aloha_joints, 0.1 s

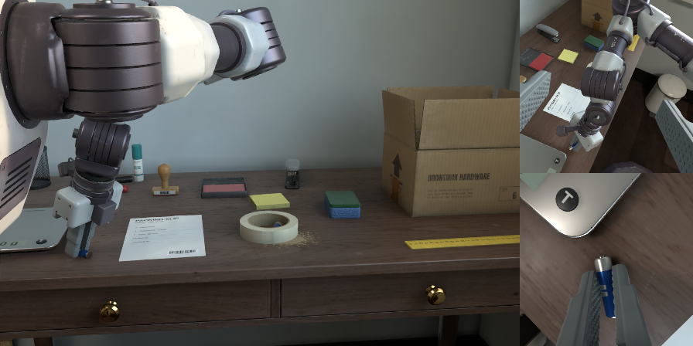R joints 94 31 -113 133 -53 -26 -56, 400 -63 4, 20 33 -92, 85 -53 0, 13. L joints 119 41 -47 138 -62 19 -36, 326 -13 463, 28 -82 -50, -96 -28 -8, 104. Torso joints 610. Camera -460 -310 379, 96 -9 -27, -9 -100 0
[2.080, 0.723, -0.817, 2.411, -1.083, 0.324, -0.632, 1.00, 1.634, 0.549, -1.977, 2.319, -0.926, -0.452, -0.971, 0.13, 0.610]

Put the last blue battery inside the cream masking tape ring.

[2.080, 0.723, -0.817, 2.411, -1.083, 0.325, -0.631, 1.00, 1.645, 0.548, -1.974, 2.326, -0.933, -0.444, -0.959, 0.09, 0.610]
